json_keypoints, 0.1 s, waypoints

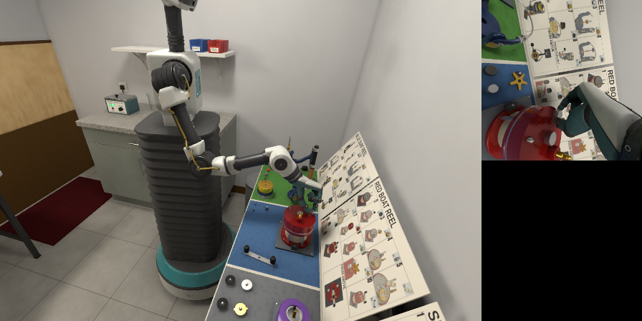R 557 -360 135, 19 -46 -87, 93 38 0, 6, tips 12 31 124, 17 60 125, 7 44 66, -9 41 58, -21 40 53. Base. Camera 334 -1015 712, -6 86 -51, 100 8 2
{"arm": {"points": [533.6, -305.3, 239.1, 544.6, -365.4, 135.0, 568.5, -355.6, 135.1], "thumb": [11.6, 31.0, 123.8], "index": [16.6, 59.6, 124.8], "middle": [6.8, 44.0, 65.7], "ring": [-9.5, 40.8, 57.9], "little": [-21.3, 40.2, 53.2]}, "base": [0.0, 0.0, 0.000]}

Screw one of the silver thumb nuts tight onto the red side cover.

{"arm": {"points": [553.0, -299.6, 239.1, 547.2, -360.6, 135.4, 567.2, -359.3, 135.5], "thumb": [19.8, 63.0, 109.7], "index": [21.4, 30.0, 110.0], "middle": [6.8, 45.0, 63.3], "ring": [-9.6, 41.1, 57.3], "little": [-21.3, 41.1, 51.5]}}
